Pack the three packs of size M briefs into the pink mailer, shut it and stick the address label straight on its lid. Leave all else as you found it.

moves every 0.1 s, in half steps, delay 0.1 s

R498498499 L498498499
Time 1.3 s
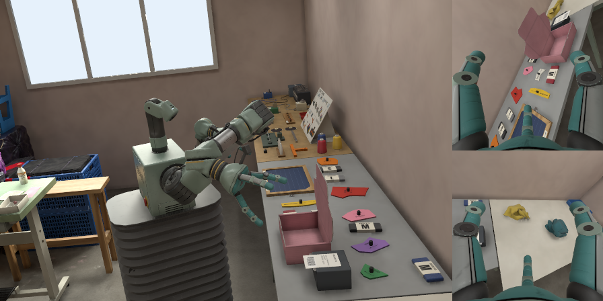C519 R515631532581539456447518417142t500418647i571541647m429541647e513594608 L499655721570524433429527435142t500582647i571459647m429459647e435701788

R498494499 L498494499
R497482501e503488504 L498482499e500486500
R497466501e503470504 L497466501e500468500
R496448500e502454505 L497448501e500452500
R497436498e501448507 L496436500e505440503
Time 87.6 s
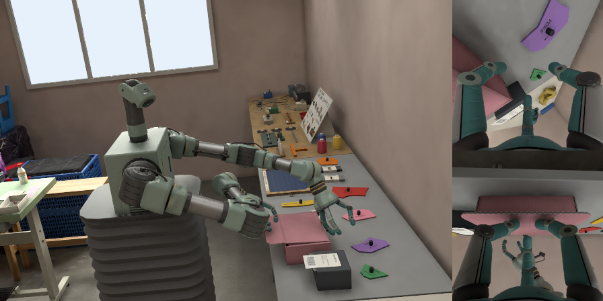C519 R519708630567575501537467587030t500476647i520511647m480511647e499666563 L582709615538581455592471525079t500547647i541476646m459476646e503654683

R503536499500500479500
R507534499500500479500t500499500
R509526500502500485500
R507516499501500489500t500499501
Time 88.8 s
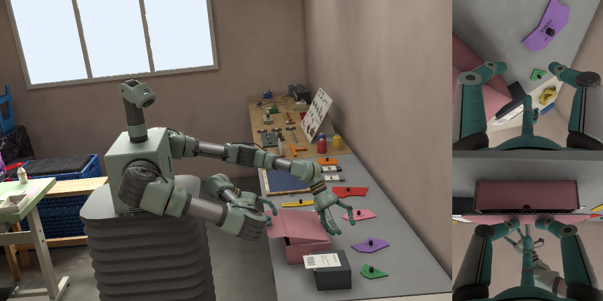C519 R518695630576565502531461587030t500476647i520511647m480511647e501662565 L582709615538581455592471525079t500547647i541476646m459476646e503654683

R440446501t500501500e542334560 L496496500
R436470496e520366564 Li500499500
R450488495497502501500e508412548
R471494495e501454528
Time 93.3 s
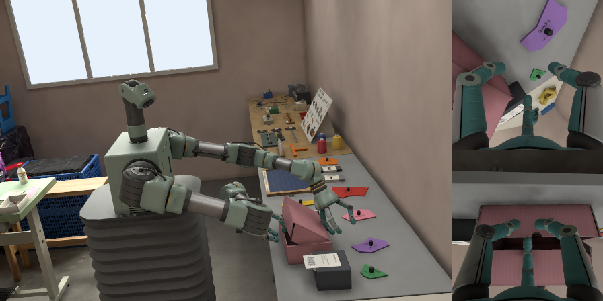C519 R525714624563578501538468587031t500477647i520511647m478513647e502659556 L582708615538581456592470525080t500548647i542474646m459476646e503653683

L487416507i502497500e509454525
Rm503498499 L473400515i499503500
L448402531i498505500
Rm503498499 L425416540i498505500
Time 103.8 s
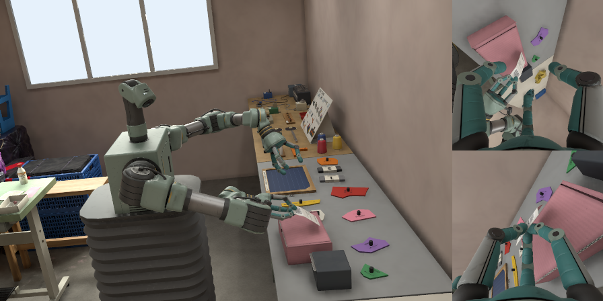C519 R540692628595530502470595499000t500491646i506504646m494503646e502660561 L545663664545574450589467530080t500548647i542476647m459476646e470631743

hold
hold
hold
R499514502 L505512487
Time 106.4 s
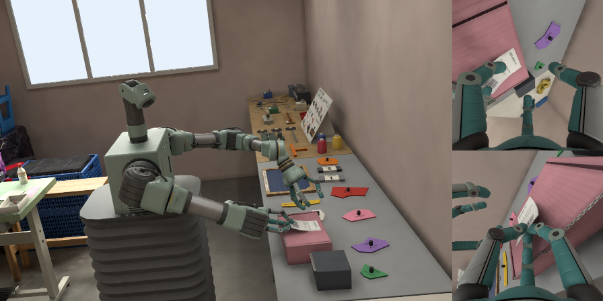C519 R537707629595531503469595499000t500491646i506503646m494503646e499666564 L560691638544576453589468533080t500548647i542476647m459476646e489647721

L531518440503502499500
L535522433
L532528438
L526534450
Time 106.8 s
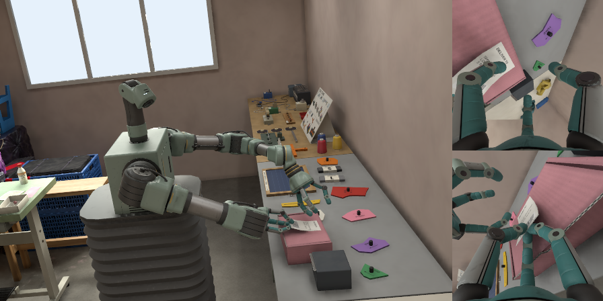C519 R537707629595531503469595499000t500491646i506503646m494503646e499666564 L566696628544577454589468531080t500548647i542476647m459476646e495650710

L517536470
L508534486
L496526495
L486518497
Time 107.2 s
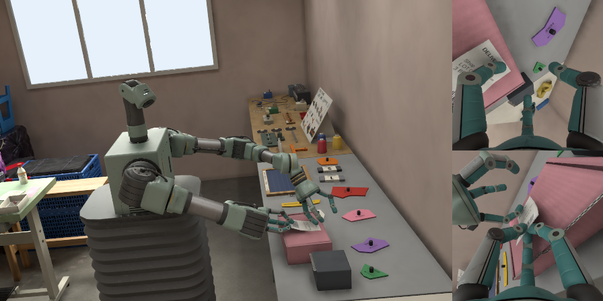C519 R537707629595531503469595499000t500491646i506503646m494503646e499666564 L568702624544577454589468531080t500548647i542476647m459476646e496653705

L479508497
L474504497
Li503496501
Li504495501
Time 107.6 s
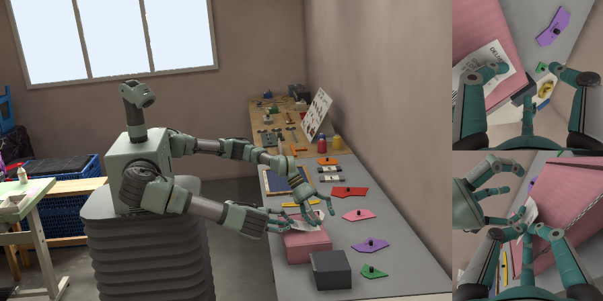C519 R537707629595531503469595499000t500491646i506503646m494503646e499666564 L565703624544577454589467531077t500548647i539479646m459476646e495654706

Li505495501
L494502499i505494501
Li506494501
Rt500496500i500500499m500500499 Li506493501
Li507493500
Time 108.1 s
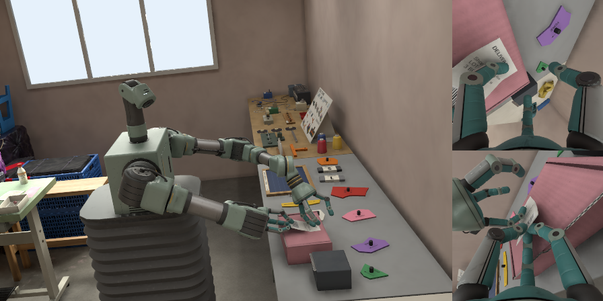C519 R537707629595531503469595499000t500491646i506503646m494503646e499666564 L565703624544577454589467531077t500548647i539479646m459476646e495654707

Li508492500
Rt500496500m501500500
Rt500496500i498499500m503500500 Li509492501
Rt500496500m502500500 Li509491501
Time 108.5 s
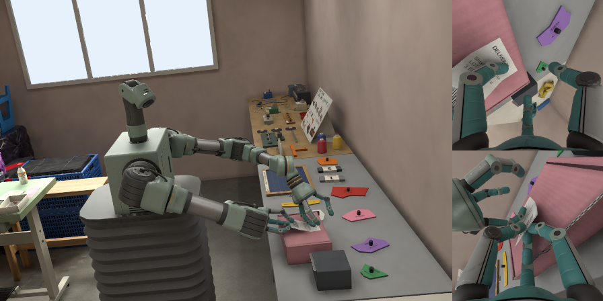C519 R537707629595531503469595499003t500486646i507504645m493503646e499666564 L565703624544577454589467531077t500548647i539478646m459476646e495654707

Rt500496500 Li510491501
Rt500496499m501500499
Rt500496499 Li510491500
Rt500495500 Li511491500
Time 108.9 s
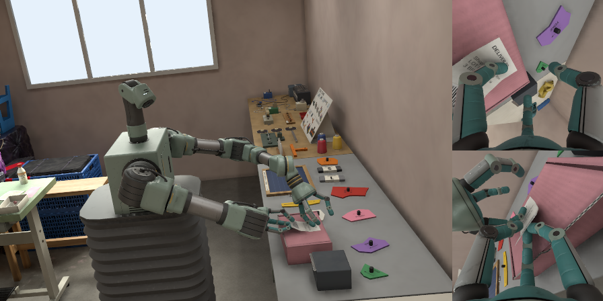C519 R537707629595531503469595499006t500481646i507504646m493503646e499666564 L565703624545577454589467531078t500548647i540477646m459476646e495654707

R498498499t500493501
hold
Li512491500
Li512490500
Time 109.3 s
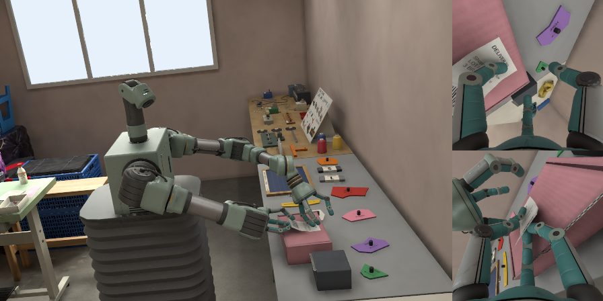C519 R537707629595531503469595499011t500475646i507503646m493503646e499666564 L565702624545577454589467531078t500548647i540477646m459476646e495654707

hold
R497498498
R494498499 Li512490500
hold
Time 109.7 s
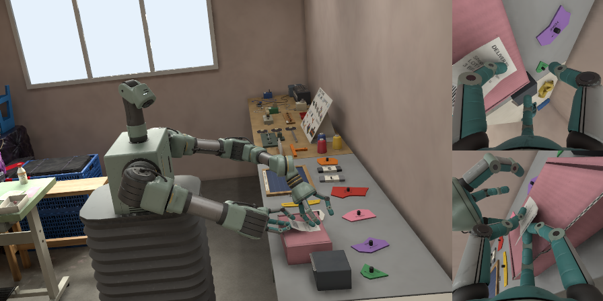C519 R537708629595531503469595499011t500474647i507503646m493503646e499667564 L565702624545577454589467531079t500548647i540476646m459476646e495654707

R494496499 Li513490500
R492496498 Li513491500
R491496500
R491498500 Li513491500
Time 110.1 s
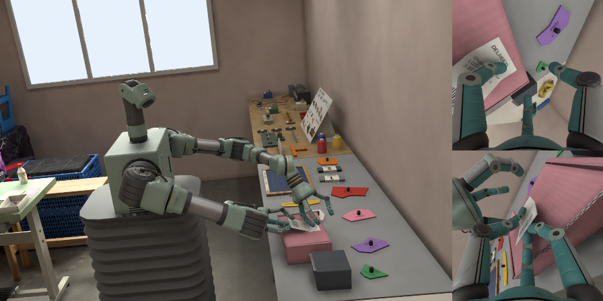C519 R536707629595531503469595499011t500474647i507504646m493504646e498667564 L565702624544577454589467531079t500548647i541476646m459476646e495654707

R492498498
R488498498
R481498496 Li514491500
R476498498
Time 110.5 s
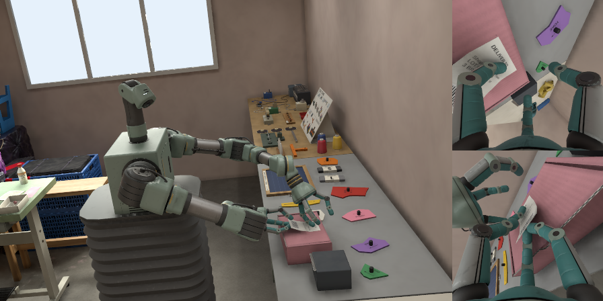C519 R535707629595531503469595499011t500474647i507503646m493504646e498669563 L565702624544577454589467531079t500548647i541476646m459476646e495654706

R476496498
R476496498 L496506500
R479498497
R482498499
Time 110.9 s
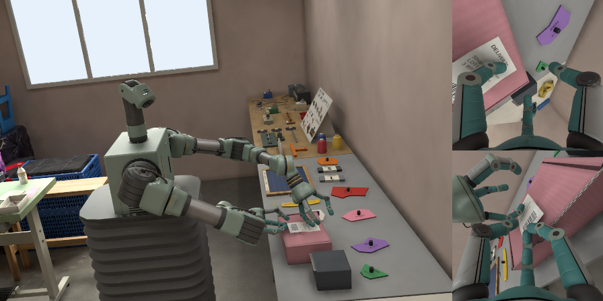C519 R531707629595531503469595500011t500474647i507503646m493504646e496672563 L565702624544577454589467531079t500548647i541476646m459476646e495654706

hold
R494498499
Li514491500
hold
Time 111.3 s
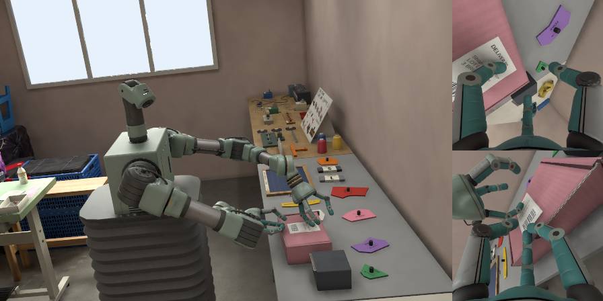C519 R529708629595531503469595500011t500474647i507503646m493504646e495674563 L565702624544577454589467531079t500548647i541476646m459476646e495654706

hold
R478498499
R457500494 Li515492500
R447516480
R457530462e479530472
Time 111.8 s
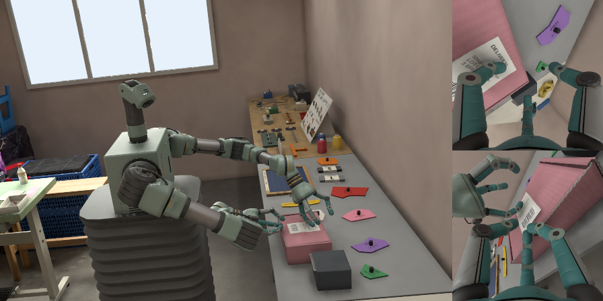C519 R525708628595531503469595499011t500474647i507503646m493504646e492679562 L565702624544577454589467531080t500548647i541476646m459476646e495654706

R477544451e492508466
R498546451
R517536466
R526524482 L495508502i514492500
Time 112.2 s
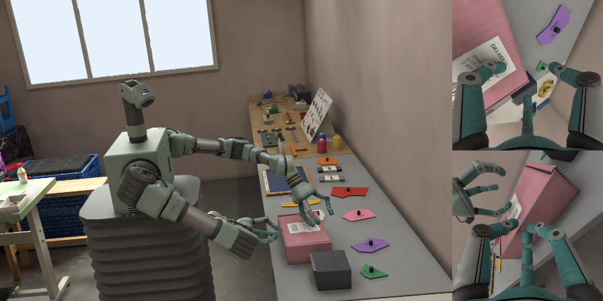C519 R522715621595531503469595499011t500474647i507503646m493504646e491679556 L565702623544577454589467531080t500548647i542476647m459476646e495654706

R521510496499500502500 L486506501
L474504502
L463504500
L456506501
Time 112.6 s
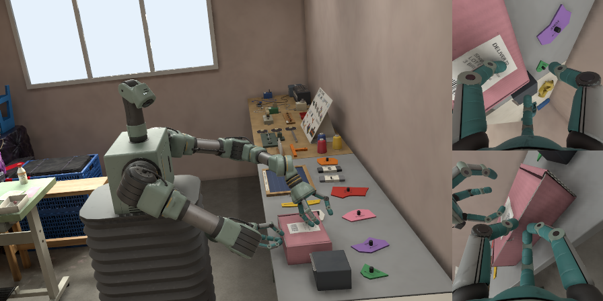C519 R525718620595531503469595499011t500474647i507503646m493504646e492677556 L563702624545577454589467531080t500548647i543477647m459476646e494654708

L453506499i511490500
Rt500501499 L453508499
L451508498i510489500
Rt500502499 L452508501i509489500
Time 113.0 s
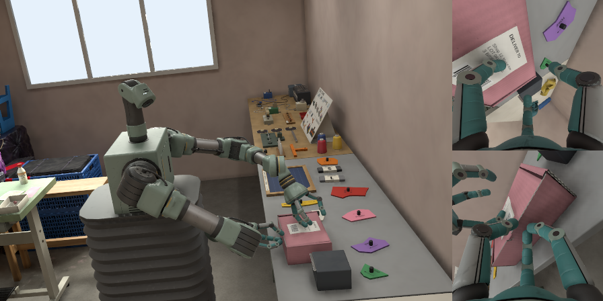C519 R525718620595531503469595499011t500474646i507503646m493504646e492677556 L556702623545577454589467531081t500548647i544477647m459476646e492655711

L452506501i509489500
Rt500502500 L453506499i509490500
Rt500502500 L451506498i508490500
L453506499i508491500
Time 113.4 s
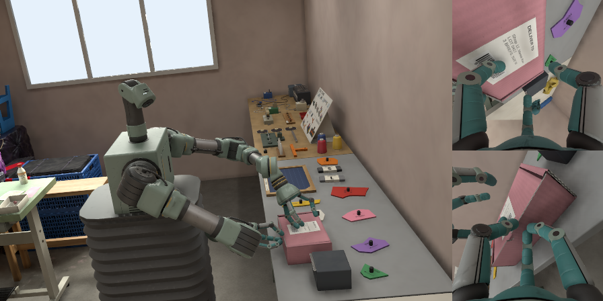C519 R525718620595531503469595499011t500474646i507503646m493504646e492677556 L548702624545577454589467531081t500548647i543475647m459476646e490656714

Rt500502500 L466506499
Li508492500
Rt500501500
hold
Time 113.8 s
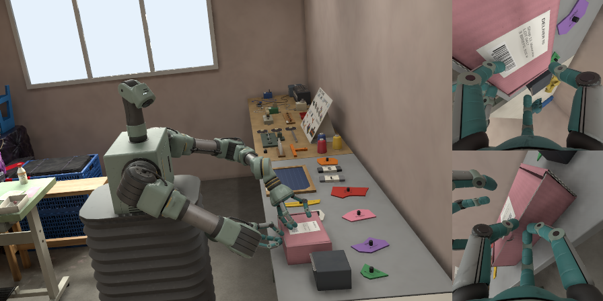C519 R525717620595531503469595499011t500475646i507503646m493504646e492677556 L544703624545577454589467531081t500548647i543475647m459476646e489657715

Rt500500501 Li507492500
R496496495t500505500i512507500m489507500 L494500499t500505500i511490499m496498500
R483486486t500496500i519511500m481511500 L494480503t500510500i518487498m491495500
R468472471t500486500i525515501m475515501 L496454511i519486497
R463452452501500503500t500475500i526515501m474515501 L498434536t500506500i518488497
R469438437501502507500t500474499i526515500m475515500 L500426562498500499500i504499499
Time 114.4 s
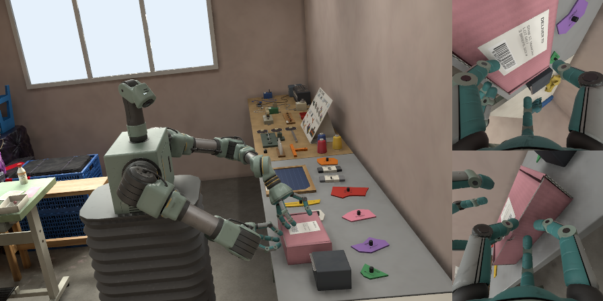C519 R522715617595532503468595499045t500467647i526515647m474515647e490679551 L544699625544577454589468531104t500556647i557464646m451472646e489653717

R493426423499504513500t500479499i521512499m479512499e505470418 L498438590i493507501
R517422416499504518500m487508499 L499452612498502499500i490509502
R538420411500504521500t500495500m493504500 L500464624498502499500
R544426408501506523500 L502468627i496503501
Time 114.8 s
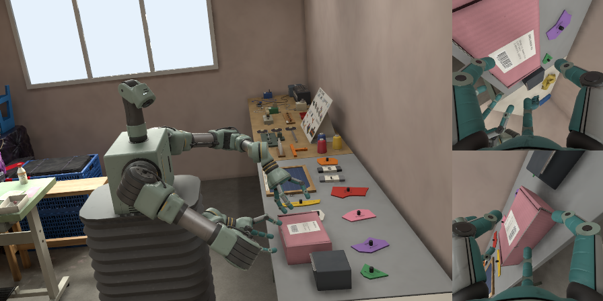C519 R521703603592540501460592499097t500442646i549528646m451528646e492672535 L544689641544576453589467531102t500558647i553469646m450471646e481645731

R550430406500506521500i501501500 L502468627498502499500
R551434405501504519500 L502468627498502499500
R554436404500502516500 L501468626498502499500
R555438402499500513500 L501468622499502497500
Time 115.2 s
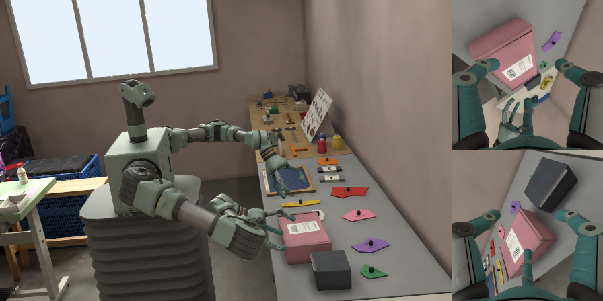C519 R532691585585552499448585501100t500442646i550529646m449529647e494651517 L545683667544575451589467531100t500558647i551470647m450471646e467640744

R556442403500498509500 L500472607499502497500
R555446405501498507500 L500476587
R550454418 L500486553
R539464435500498504500
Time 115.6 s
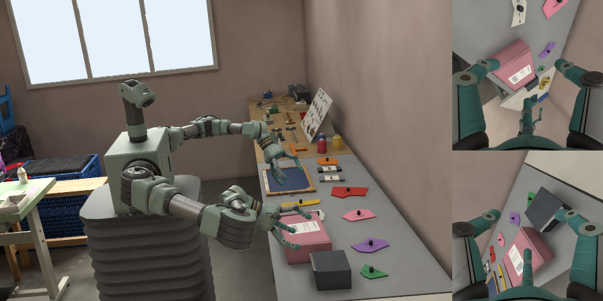C519 R540682570583556499444583500100t500442646i550529646m449529647e485635501 L545679682545574451589466530100t500558647i551470647m450471646e458637749

R524478461
L498498499
hold
hold
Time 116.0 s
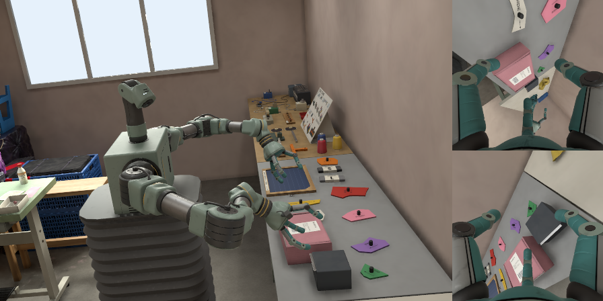C519 R545679564582558500442582499100t500442646i550529646m449529647e482632496 L545679684545575451589466530100t500558647i551470647m450471646e458637750

hold
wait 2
R497500498
hold
hold
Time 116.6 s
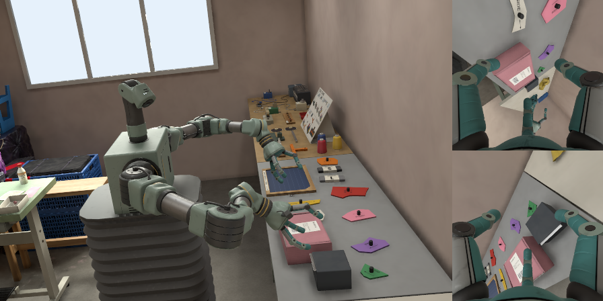C519 R545679564582558500442582499100t500442646i550529646m449529647e482632496 L545679684545575451589466530100t500558647i551470647m450471646e458637750

hold
hold
hold
hold
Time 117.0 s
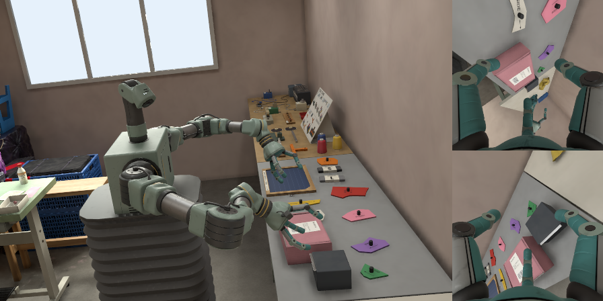C519 R545679564582558500442582499100t500442646i550529646m449529647e482632496 L545679684545575451589466530100t500558647i551470647m450471646e458637750

hold
R497498501
hold
hold
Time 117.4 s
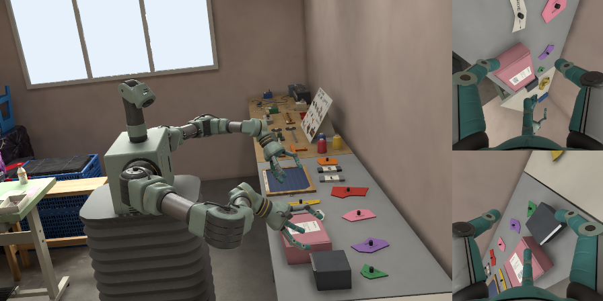C519 R545679564582558500442582500100t500442646i550529646m449529647e482632497 L545679684545575451589466530100t500558647i551470647m450471646e458637750

done
